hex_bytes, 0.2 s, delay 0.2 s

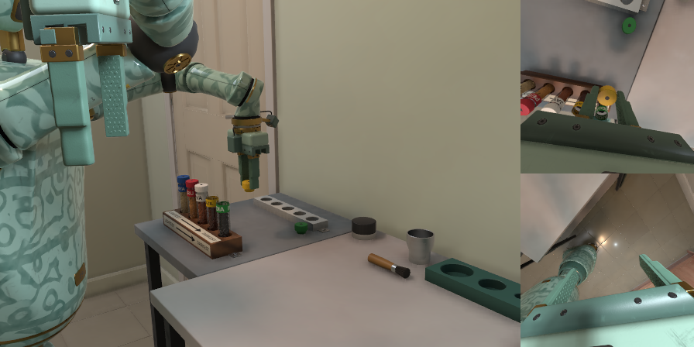R -136 69 422, 0 100 0, 4 0 -100, 110. L -36 312 1153, 1 100 -1, 53 -1 -85, 31. Base. Camera 1261, -1 25 97, 100 3 0

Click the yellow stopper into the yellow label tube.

8008008008008008000006A07197F4800800800CED800800800
